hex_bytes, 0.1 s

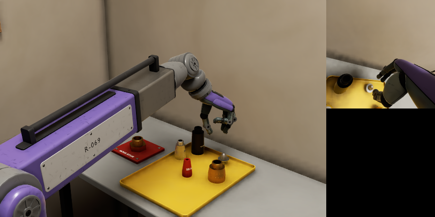R 149 569 1200, -1 100 0, 95 1 30, 29, tips 15 26 122, 23 70 123, 6 69 123, -9 31 78, -18 32 70. Base. Camera 1483, 0 39 92, 100 1 0

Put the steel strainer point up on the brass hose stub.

7EB84289B800800800AEE800800800800800800800800800800800800800800800800800800
